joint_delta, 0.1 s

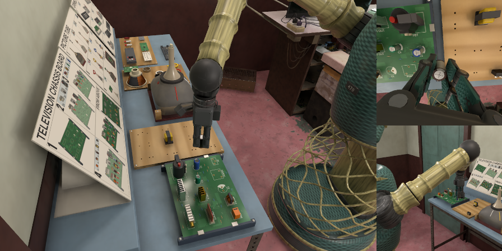R joints 121 8 51 89 -54 -61 77, 766 96 94, 0 0 -100, -28 -96 0, 22. Torso joints 518. Camera 913 667 658, -13 -75 -65, -99 16 2

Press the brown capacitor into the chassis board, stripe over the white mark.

R519451483485547517690479 T502
